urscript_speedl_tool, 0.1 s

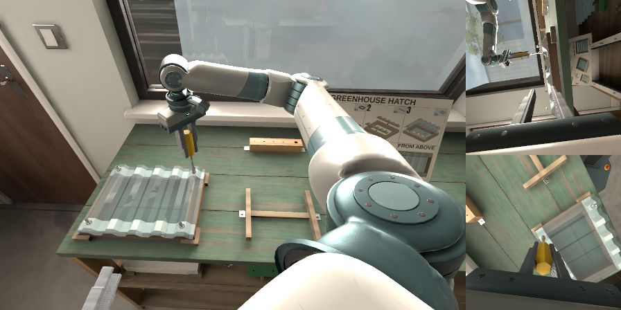R -140 481 517, 0 100 0, -69 0 -72, 28. L -295 574 170, 4 -1 100, 0 100 1, 40. Base. Head -45 44. Camera 642, 0 70 72, 100 0 0

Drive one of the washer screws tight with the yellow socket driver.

speedl(in_tool([-0.025, 0.022, -0.085, 0.00, 0.01, -0.39]), a=5) # right
rq_move(255) # right
speedl(in_tool([0.000, 0.000, 0.000, 0.00, 0.00, 0.00]), a=5) # left
rq_move(175) # left
set_base([0.000, 0.000, 0.00])
set_head([0.00, 0.00])
